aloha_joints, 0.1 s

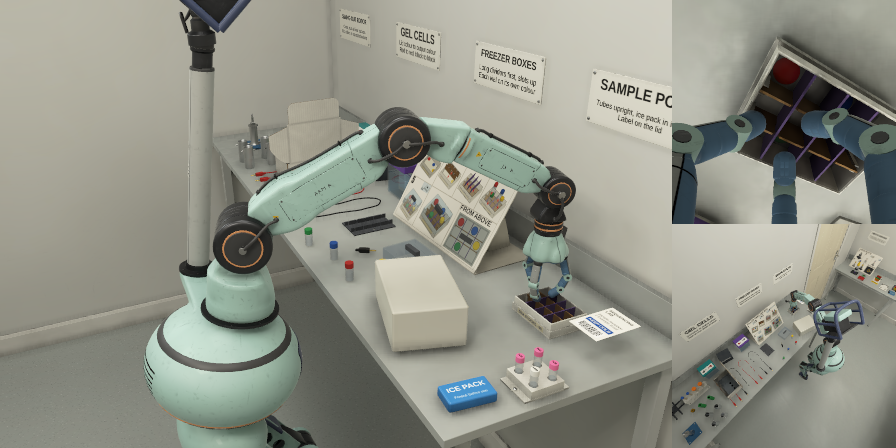R joints 16 46 64 2 61 74, 594 -181 57, 0 -2 -100, -2 -100 2, 31, tips 0 -24 146, 20 12 146, -20 12 147. Torso joints 259. Base. Camera -263 -1127 813, 33 84 -43, 93 -38 -4
[0.284, 0.803, 1.121, 0.030, 1.069, 1.292, 0.22, 0.000, -0.024, 0.146, 0.020, 0.012, 0.146, -0.020, 0.012, 0.147, 0.259, 0.000, 0.000, 0.000]

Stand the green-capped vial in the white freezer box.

[0.272, 0.755, 1.141, 0.030, 1.101, 1.254, 0.22, 0.000, -0.023, 0.146, 0.020, 0.012, 0.147, -0.020, 0.012, 0.147, 0.259, 0.000, 0.000, 0.000]
